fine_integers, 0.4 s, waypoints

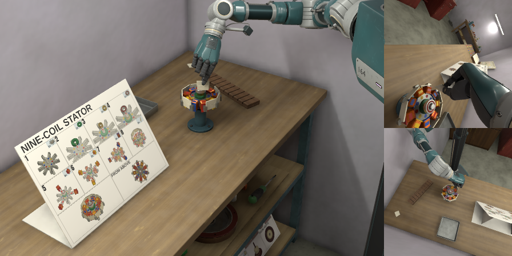R 395 -426 1005, 29 -6 -96, 39 92 6, 0, tips 15 40 125, 17 53 126, 7 44 64, -10 42 57, -22 41 53. Base. Camera 895 1049 1858, -25 -80 -55, -95 30 -1
39517,-42559,100502,5831,27836,-20,0,1504,4011,12466,1699,5295,12609,670,4418,6414,-982,4241,5727,-2172,4076,5274,0,0,0

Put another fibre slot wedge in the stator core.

41441,-41542,95970,7321,27407,-118,0,1803,4910,12166,1822,4451,12311,671,4427,6416,-989,4258,5702,-2142,4076,5272,0,3,3
